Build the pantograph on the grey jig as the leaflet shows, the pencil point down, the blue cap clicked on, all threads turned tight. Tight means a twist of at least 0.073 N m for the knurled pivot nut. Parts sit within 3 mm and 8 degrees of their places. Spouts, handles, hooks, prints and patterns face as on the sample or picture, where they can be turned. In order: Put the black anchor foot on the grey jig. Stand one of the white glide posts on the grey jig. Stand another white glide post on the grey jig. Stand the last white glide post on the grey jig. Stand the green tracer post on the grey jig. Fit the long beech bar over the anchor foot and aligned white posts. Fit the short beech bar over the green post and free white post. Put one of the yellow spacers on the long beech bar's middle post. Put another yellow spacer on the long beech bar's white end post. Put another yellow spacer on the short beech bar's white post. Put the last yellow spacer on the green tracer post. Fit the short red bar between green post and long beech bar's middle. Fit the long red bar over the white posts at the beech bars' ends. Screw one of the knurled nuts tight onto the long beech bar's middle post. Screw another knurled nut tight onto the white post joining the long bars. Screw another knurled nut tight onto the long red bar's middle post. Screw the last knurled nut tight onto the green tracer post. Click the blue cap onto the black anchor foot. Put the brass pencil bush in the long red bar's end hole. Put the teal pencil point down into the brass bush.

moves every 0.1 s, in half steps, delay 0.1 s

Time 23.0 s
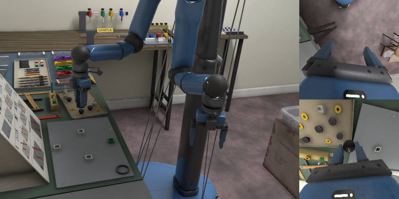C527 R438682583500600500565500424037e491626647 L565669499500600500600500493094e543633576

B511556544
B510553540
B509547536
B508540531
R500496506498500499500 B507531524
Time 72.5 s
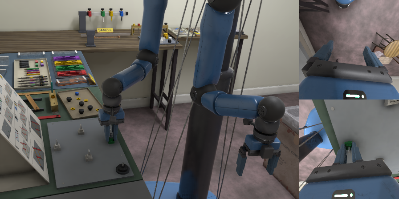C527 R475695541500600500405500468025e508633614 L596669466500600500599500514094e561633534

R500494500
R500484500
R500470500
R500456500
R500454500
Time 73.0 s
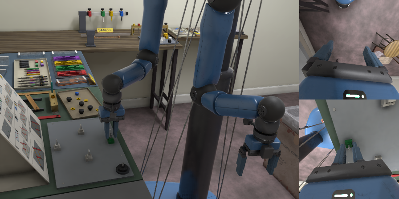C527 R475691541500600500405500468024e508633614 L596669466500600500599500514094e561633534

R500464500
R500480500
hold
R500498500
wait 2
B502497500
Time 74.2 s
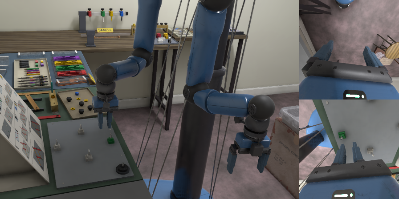C527 R466684546499600500405500468024e498633619 L587670471499600500599501513094e550633539

B526462499
B519472499
B510485500
R511496494502500502500
hold
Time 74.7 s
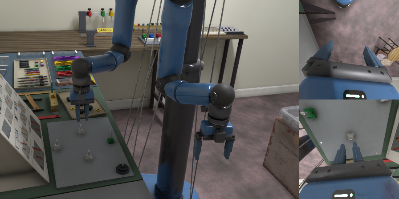C527 R443684559501600499405501468024e478633630 L564669483501600500599499513094e530633550

hold
hold
hold
hold
hold
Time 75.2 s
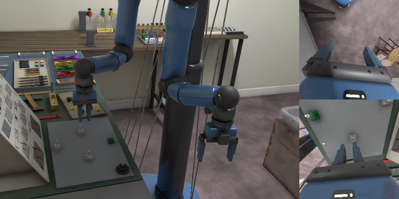C527 R446684558500600500405500468024e479633630 L567669482500600500599500513094e531633550

hold
hold
hold
hold
hold
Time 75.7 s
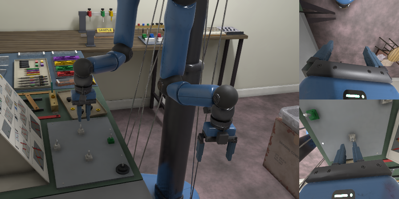C527 R445684558500600500405500468024e478633630 L566669482500600500599500513094e530633550

hold
hold
hold
R497496504500496500510
R490496508500492500500
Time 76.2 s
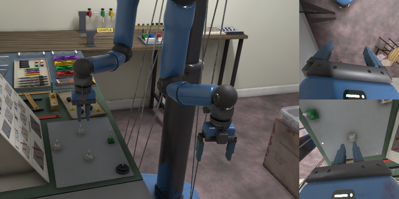C527 R445684558500600500405500468024e478633630 L566669482500600500599500513094e530633550

R470498525500486500500
R448500542500478500500
R434502554500472500500
R426504560500468500500
R424506564500464500500
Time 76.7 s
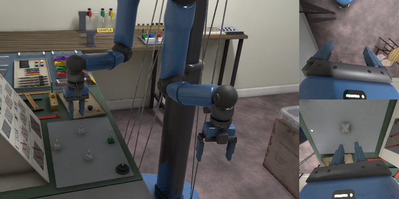C527 R435684566500600500412500452034e478633633 L566669482500600500599500513094e530633550

R421506565502464500500
R421506565502464502500
R422508564500462502500
R422508564500462500500
R422506564502464500500
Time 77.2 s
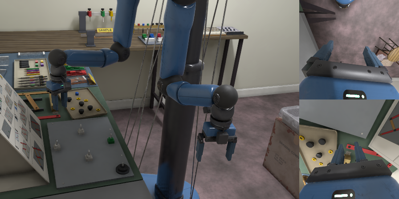C527 R413686584500600499434500425034e475633634 L566669482500600500599500513094e530633550

R419506565502464502500
R421506565502464502500
R422506564502462500500
R422506564500462500500
R422506564500464500500
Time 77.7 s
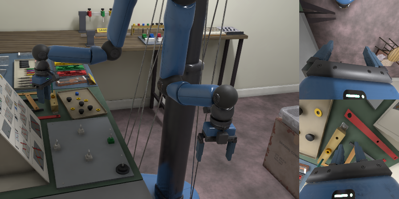C527 R391687602500600500464500407034e465631632 L566669482500600500599500513094e530633550

R422506564502464502500
R420504563502464502500
R422504564500464500500
R422506564500462500500
R422506564502464502500
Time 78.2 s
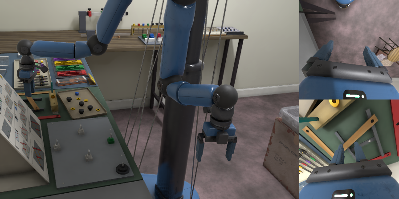C527 R369689620501600500498500400034e447626634 L566669482500600500599500513094e530633550

R426506560502468502500
R431508555500470500500
R451508541500476500500
R473508523502484502500
R490508508502492502500
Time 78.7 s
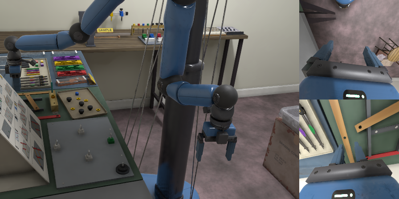C527 R350692636501600500528499404034e427614638 L566669482500600500599500513094e530633550

R498504502
R498500500500500500500
hold
hold
hold
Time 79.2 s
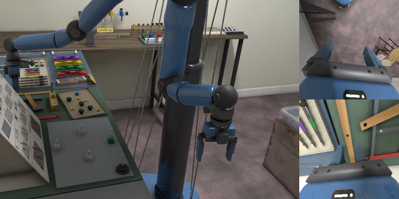C527 R348693637500600500532500405034e425612639 L566669482500600500599500513094e530633550

R502508500
R502518500
R500524500
R500528500
R500524500
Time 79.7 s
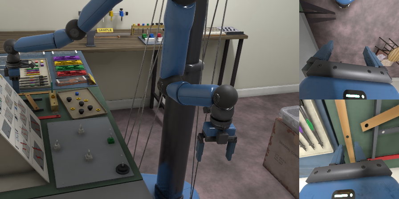C527 R348697637500600500532500405034e424611639 L566669482500600500599500513094e530633550

R500518500
hold
R500502500
hold
hold
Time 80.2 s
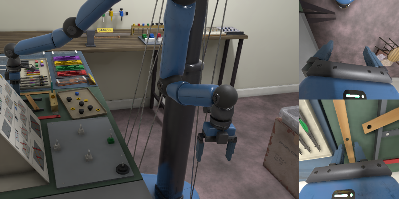C527 R348701637500600500532500405034e421609639 L566669482500600500599500513094e530633550

hold
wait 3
R498500502
hold
hold
hold
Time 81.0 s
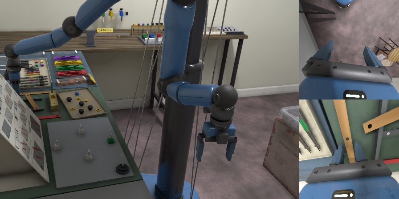C527 R348701637500600500532500405034e421608639 L566669482500600500599500513094e530633550

R502500500500500500481
hold
hold
R500500500
hold
hold
